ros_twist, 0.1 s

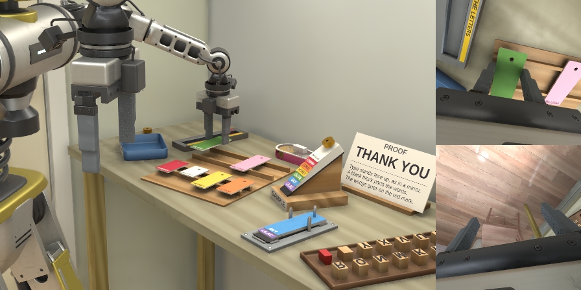R 351 -305 329, 0 0 -100, 0 100 0, 110. L 276 603 54, 0 0 -100, 90 -44 0, 45. Base. Camera 674 -1071 608, -22 92 -32, 97 23 1

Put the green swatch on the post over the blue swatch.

right_twist: {linear: {x: 0.000, y: 0.000, z: 0.000}, angular: {x: 0.00, y: 0.00, z: 0.00}}
right_gripper: {position: 0.110}
left_twist: {linear: {x: 0.027, y: -0.033, z: 0.031}, angular: {x: 0.00, y: 0.00, z: 0.00}}
left_gripper: {position: 0.044}
cmd_vel: {linear: {x: 0.000, y: 0.000}, angular: {z: 0.00}}
